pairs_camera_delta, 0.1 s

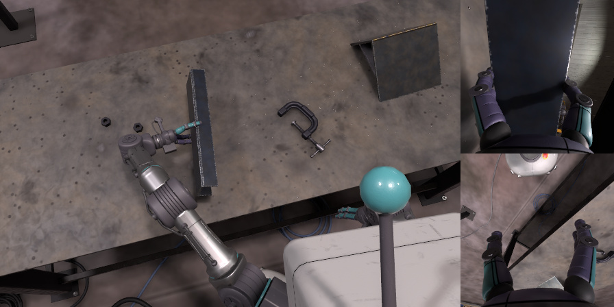R 295 162 882, 1 36 93, -86 -47 19, 83, tips 0 -50 96, 8 49 97, -8 49 97. L -92 -63 1022, 90 -31 31, 19 -38 -91, 74, tips 0 34 98, 8 -50 95, -8 -51 95. Camera 1051, -1 -36 -93

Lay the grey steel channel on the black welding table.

R: position x=+1 y=+1 z=+0 rotation rx=+0.1 ry=+0.0 rz=+0.0 | L: position x=-23 y=+31 z=-10 rotation rx=+0.3 ry=+0.3 rz=+0.2 grip=-15 thumb thumb_x=+0 thumb_y=-39 thumb_z=-11 index index_x=+0 index_y=+45 index_z=+0 middle middle_x=+0 middle_y=+44 middle_z=+2
